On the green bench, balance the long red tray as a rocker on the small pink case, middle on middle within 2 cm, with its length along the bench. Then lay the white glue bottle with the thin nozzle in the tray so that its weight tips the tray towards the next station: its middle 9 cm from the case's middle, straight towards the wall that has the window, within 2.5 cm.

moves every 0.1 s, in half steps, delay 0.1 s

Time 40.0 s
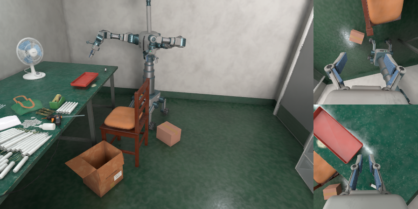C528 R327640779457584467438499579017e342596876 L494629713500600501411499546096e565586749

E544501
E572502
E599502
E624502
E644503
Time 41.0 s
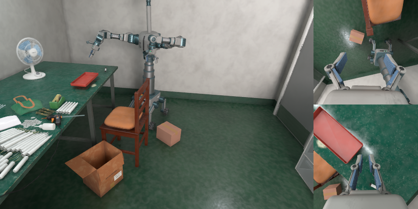C528 R327640779457584467438499579017e342596876 L494629713500600501411499546096e565586749

E655503
E637503
E614502
E588502
E559501
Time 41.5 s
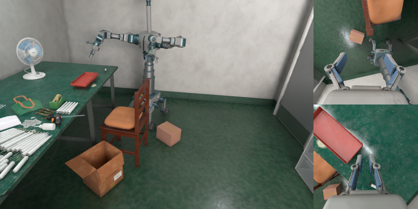C528 R327640779457584467439499579017e342596876 L494629713500600501411499546096e565586749

hold
hold
hold
hold
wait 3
B498501500
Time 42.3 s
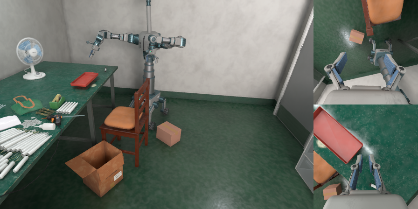C528 R327640779457584467438499579017e342596876 L494629713500600501411499546096e565586749

B493505498
B484511495
B475516492
B467521489
B460526487
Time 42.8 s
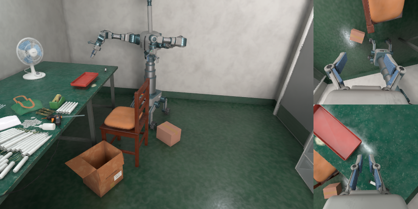C528 R333640787456584468440500580017e353596885 L498629718500600501412500548096e573586754

B453531486
B448533484
B445535482
B443536482
B443537482
